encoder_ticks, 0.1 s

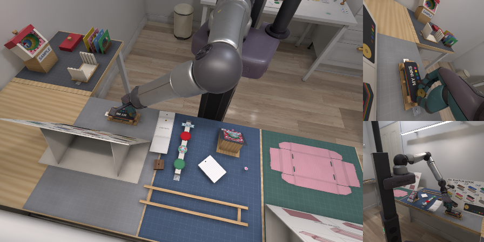R joints -14 85 -43 105 46 15 70, 356 -264 911, 1 1 -100, -41 -91 -1, 15, tips 15 31 124, 24 61 126, 6 61 125, -10 43 56, -22 42 51. Torso joints 927. Base. Camera 711 165 1644, -50 -24 -83, -49 87 4
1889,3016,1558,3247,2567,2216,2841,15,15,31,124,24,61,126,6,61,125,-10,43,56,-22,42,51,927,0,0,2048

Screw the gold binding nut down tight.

1891,3103,1442,3094,2588,2610,3180,0,16,42,121,23,55,124,6,58,124,-10,42,57,-21,41,51,928,0,0,2048
